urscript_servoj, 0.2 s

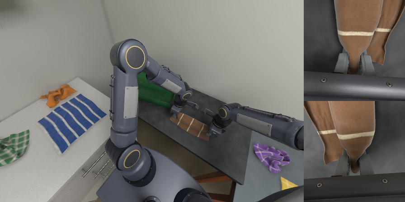R joints -11 38 12 106 -34 50 -45, 426 -78 13, -1 0 -100, 100 2 -1, 15. L joints -5 33 10 110 -34 48 -50, 421 135 13, -1 0 -100, -100 -3 1, 16. Torso joints 522. Base. Camera 33 44 629, 50 36 -79, 58 -81 0
servoj([-0.1993, 0.6640, 0.2090, 1.8478, -0.5998, 0.8798, -0.7770]) # right
rq_move(221) # right
servoj([-0.0957, 0.5729, 0.1682, 1.9204, -0.5849, 0.8429, -0.8663]) # left
rq_move(218) # left
set_torso([0.522])
set_base([0.000, 0.000, 0.0000])

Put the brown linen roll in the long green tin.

servoj([-0.1994, 0.6640, 0.2078, 1.8532, -0.6010, 0.8754, -0.7747]) # right
rq_move(237) # right
servoj([-0.1043, 0.5716, 0.1623, 1.9306, -0.5950, 0.8329, -0.8525]) # left
rq_move(237) # left
